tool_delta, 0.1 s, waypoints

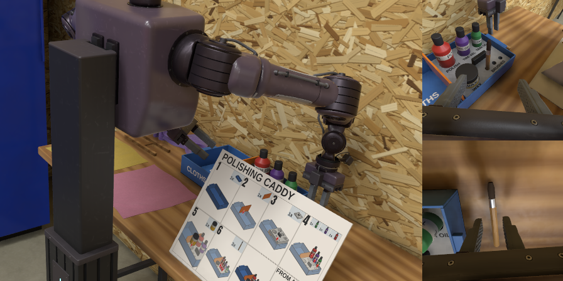R 369 787 1420, -11 99 -9, 65 0 -76, 31. L 45 665 1499, 81 55 -21, -25 0 -97, 80. Base. Camera 846, 3 39 92, 100 -8 0

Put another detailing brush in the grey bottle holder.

R501499505500500500500 L501501501499500501500 B500500500
